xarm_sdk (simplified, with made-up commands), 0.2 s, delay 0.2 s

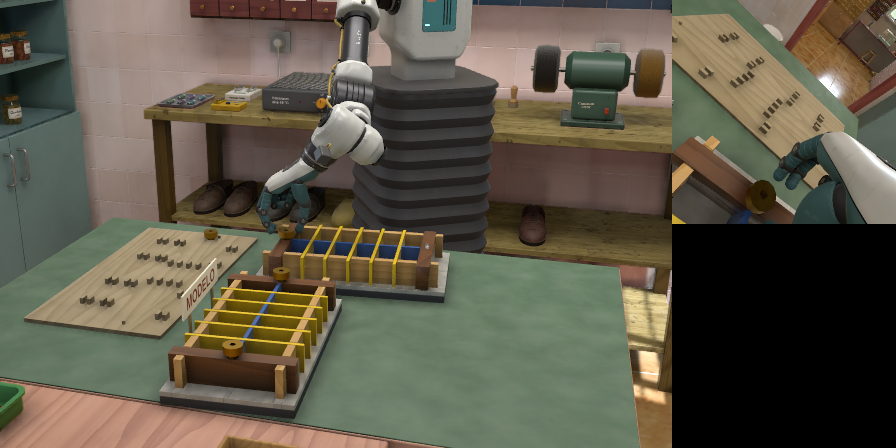R 502 -480 85, 0 0 -100, -37 -93 0, 38, tips 14 20 124, 24 73 126, 6 73 125, -10 40 66, -21 39 60. Base. Camera 2013 -785 640, -91 25 -34, 26 97 0
arm.set_servo_cartesian([502.4, -480.0, 85.2, 180.0, 0.0, -21.8])
arm.set_gripper_position(336)
arm.move_thumb(14.4, 20.3, 124.1)
arm.move_index(23.9, 73.2, 125.6)
arm.move_middle(6.1, 73.1, 124.9)
arm.move_ring(-9.6, 40.2, 66.1)
arm.move_little(-21.2, 39.2, 59.6)
base.move(0.0, 0.0, 0.0)

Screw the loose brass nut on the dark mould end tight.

arm.set_servo_cartesian([506.8, -480.5, 85.2, 180.4, -0.1, -3.6])
arm.set_gripper_position(340)
arm.move_thumb(14.6, 20.2, 124.1)
arm.move_middle(5.8, 73.2, 124.9)
arm.move_ring(-9.6, 40.2, 66.2)
arm.move_little(-21.0, 39.2, 59.7)
